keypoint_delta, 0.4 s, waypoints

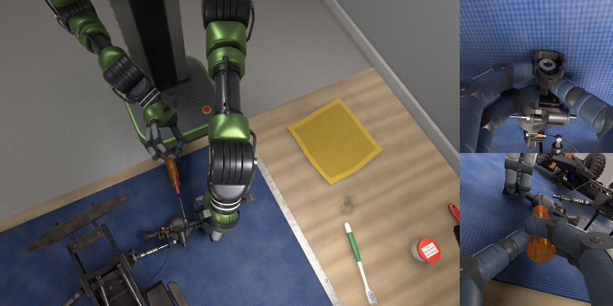R -101 669 245, 30 12 -95, -75 -59 -31, 1, tips 0 -11 144, 12 -2 142, -12 16 145. L -20 694 104, -32 95 1, 31 12 -94, 9, tips 0 21 144, 12 -8 144, -12 -3 145. Camera 722, 6 93 36, 100 -6 0

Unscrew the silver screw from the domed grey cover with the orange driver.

R496499497502484499502512502t500531480i500500501m500460473 L500501500497499509503501492t500466483i500533477m500520488
